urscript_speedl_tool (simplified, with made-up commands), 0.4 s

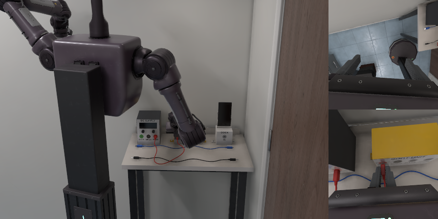R 58 814 1745, 4 79 61, 100 0 -6, 10. L -513 419 1784, 0 100 0, 93 0 -35, 110. Base. Camera 874, -1 35 94, 100 1 0

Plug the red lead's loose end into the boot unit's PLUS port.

right: speedl(in_tool([0.003, 0.000, 0.004, 0.00, 0.00, 0.00]), a=5)
right: rq_move(255)
left: speedl(in_tool([0.003, -0.001, 0.001, 0.00, 0.00, 0.00]), a=5)
left: rq_move(0)
set_base([0.001, 0.000, 0.003])
